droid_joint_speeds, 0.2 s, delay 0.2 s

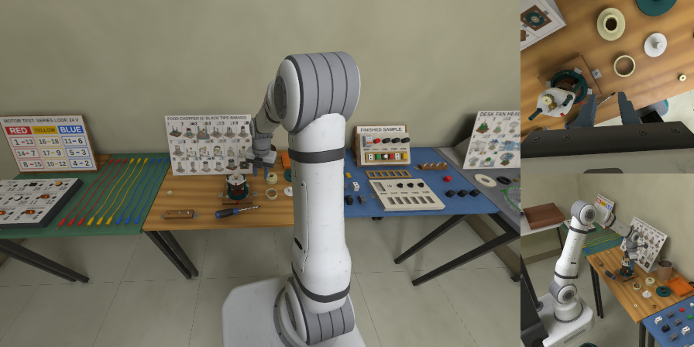R joints -2 22 111 1 46 31, 541 15 152, 0 1 -100, -49 -87 -1, 33. Torso joints 477. Base. Camera 3 133 710, 69 -15 -71, -21 -98 0

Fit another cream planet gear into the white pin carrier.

[0.42, 0.00, 0.29, -0.01, -0.29, 0.22, 0.70, 0.000, 0.000, 0.000, 0.00]
